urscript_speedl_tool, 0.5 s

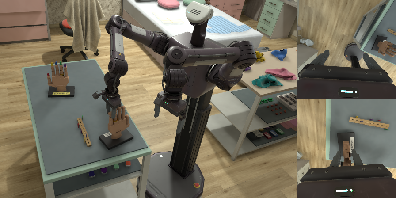R -105 928 1117, 0 100 0, -64 0 77, 36. L 148 713 834, 0 100 0, -70 0 72, 110. Base. Camera 1978, 6 59 81, 99 -10 0

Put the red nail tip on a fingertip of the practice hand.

speedl(in_tool([0.003, 0.010, -0.049, 0.00, 0.00, 0.07]), a=5) # right
rq_move(172) # right
speedl(in_tool([-0.002, 0.000, -0.001, 0.00, 0.00, 0.00]), a=5) # left
rq_move(0) # left
set_base([0.000, 0.000, 0.000])
